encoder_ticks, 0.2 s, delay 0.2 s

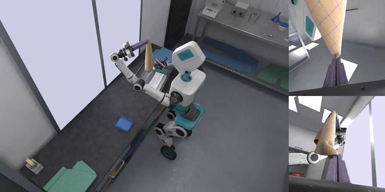R joints 52 43 -61 117 36 26 32, 425 25 378, 15 81 57, 97 -22 6, 2. L joints 105 16 -7 36 145 -101 155, 396 176 717, -54 -77 35, 82 -58 -1, 2. Torso joints 252. Base. Camera -290 1231 1639, 33 -53 -78, -81 -58 6
2635,2542,1354,3381,2457,2348,2412,2,3238,2229,1969,2461,3703,902,3813,2,252,0,0,2048

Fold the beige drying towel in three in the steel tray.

2465,2499,1590,3514,2543,2070,2265,1,3285,2285,1954,2353,3664,802,3770,0,252,0,0,2048
